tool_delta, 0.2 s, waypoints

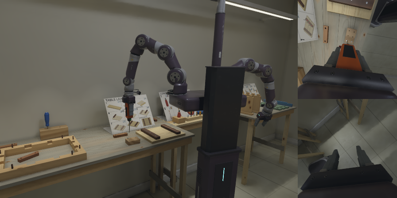R 920 517 1588, -4 88 47, 100 0 7, 55. L -130 372 1356, 2 100 1, 54 0 -84, 46. Base. Camera 1414, 0 20 98, 100 -2 0

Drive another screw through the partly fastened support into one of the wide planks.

R500501501500501499500 L481500516500500500490 B500499500
